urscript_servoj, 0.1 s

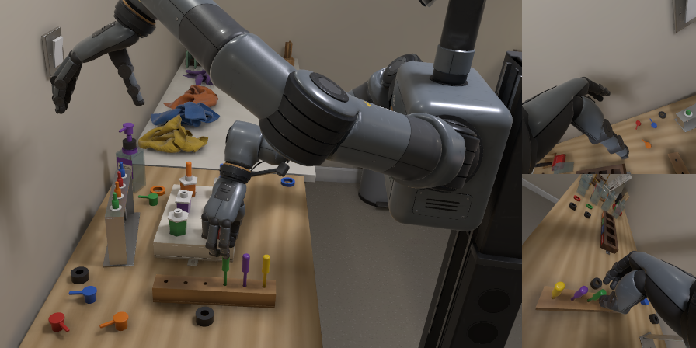R joints 45 27 -58 117 49 -70 10, 435 122 140, 0 0 -100, 27 96 0, 22, tips 17 27 123, 25 66 125, 6 65 125, -13 40 67. L joints 100 67 -66 78 -104 90 -129, 639 200 462, 0 0 -100, -94 -34 0, 96, tips 17 13 122, 29 -106 123, 6 -107 125, -18 -107 121. Torso joints 653. Base. Camera 278 961 764, 10 -88 -47, -99 -14 6
servoj([0.7858, 0.4663, -1.0112, 2.0420, 0.8625, -1.2303, 0.1659]) # right
rq_move(198) # right
set_thumb([0.017, 0.027, 0.123]) # right
set_index([0.025, 0.066, 0.125]) # right
set_middle([0.006, 0.065, 0.125]) # right
set_ring([-0.013, 0.040, 0.067]) # right
servoj([1.7462, 1.1702, -1.1507, 1.3656, -1.8190, 1.5770, -2.2499]) # left
rq_move(0) # left
set_thumb([0.017, 0.013, 0.122]) # left
set_index([0.029, -0.106, 0.123]) # left
set_middle([0.006, -0.107, 0.125]) # left
set_ring([-0.018, -0.107, 0.121]) # left
set_torso([0.653])
set_base([0.000, 0.000, 0.0000])

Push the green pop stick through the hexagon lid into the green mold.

servoj([0.7669, 0.4620, -1.0381, 2.0248, 0.8278, -1.2104, 0.1680]) # right
rq_move(219) # right
set_thumb([0.017, 0.031, 0.123]) # right
set_index([0.024, 0.060, 0.124]) # right
set_middle([0.006, 0.059, 0.124]) # right
set_ring([-0.013, 0.040, 0.066]) # right
set_base([0.000, 0.000, -0.0001])
